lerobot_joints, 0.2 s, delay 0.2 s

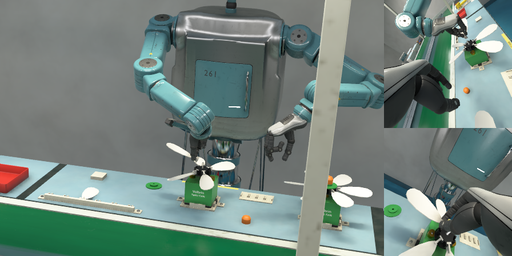R joints 76 -2 -92 52 112 -108 -110, 374 -30 162, -18 -20 -96, -98 16 15, 0, tips 15 39 125, 16 54 126, 7 44 65. L joints 35 63 -38 119 80 -62 -21, 407 231 203, 1 0 -100, -47 88 0, 16, tips 15 -25 124, 16 -68 125, 7 -44 74. Torso joints 349. Base. Camera 2046 339 810, -93 -21 -31, -24 97 5
{"right_j1.pos": 76.3, "right_j2.pos": -2.2, "right_j3.pos": -91.6, "right_j4.pos": 51.6, "right_j5.pos": 112.1, "right_j6.pos": -108.2, "right_j7.pos": -109.7, "right_grip.pos": 0, "right_thumb_x.pos": 15.2, "right_thumb_y.pos": 38.7, "right_thumb_z.pos": 124.6, "right_index_x.pos": 16.3, "right_index_y.pos": 53.6, "right_index_z.pos": 125.8, "right_middle_x.pos": 6.5, "right_middle_y.pos": 44.3, "right_middle_z.pos": 64.6, "left_j1.pos": 35.0, "left_j2.pos": 63.0, "left_j3.pos": -37.5, "left_j4.pos": 119.5, "left_j5.pos": 79.7, "left_j6.pos": -61.9, "left_j7.pos": -21.3, "left_grip.pos": 16, "left_thumb_x.pos": 15.3, "left_thumb_y.pos": -25.3, "left_thumb_z.pos": 124.1, "left_index_x.pos": 15.5, "left_index_y.pos": -67.9, "left_index_z.pos": 125.5, "left_middle_x.pos": 6.7, "left_middle_y.pos": -43.9, "left_middle_z.pos": 74.1, "t1.pos": 348.8, "forward.pos": 0.0, "left.pos": 0.0, "turn_left.pos": 0.0}

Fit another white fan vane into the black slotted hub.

{"right_j1.pos": 75.6, "right_j2.pos": -2.4, "right_j3.pos": -91.8, "right_j4.pos": 50.8, "right_j5.pos": 111.4, "right_j6.pos": -107.6, "right_j7.pos": -110.4, "right_grip.pos": 0, "right_thumb_x.pos": 16.0, "right_thumb_y.pos": 46.2, "right_thumb_z.pos": 122.3, "right_index_x.pos": 17.5, "right_index_y.pos": 45.4, "right_index_z.pos": 123.1, "right_middle_x.pos": 6.5, "right_middle_y.pos": 44.3, "right_middle_z.pos": 64.4, "left_j1.pos": 35.0, "left_j2.pos": 63.0, "left_j3.pos": -37.5, "left_j4.pos": 119.5, "left_j5.pos": 79.7, "left_j6.pos": -61.9, "left_j7.pos": -21.3, "left_grip.pos": 16, "left_thumb_x.pos": 15.2, "left_thumb_y.pos": -25.4, "left_thumb_z.pos": 124.0, "left_index_x.pos": 15.5, "left_index_y.pos": -67.7, "left_index_z.pos": 125.5, "left_middle_x.pos": 6.6, "left_middle_y.pos": -44.0, "left_middle_z.pos": 74.2, "t1.pos": 348.8, "forward.pos": 0.0, "left.pos": 0.0, "turn_left.pos": 0.0}
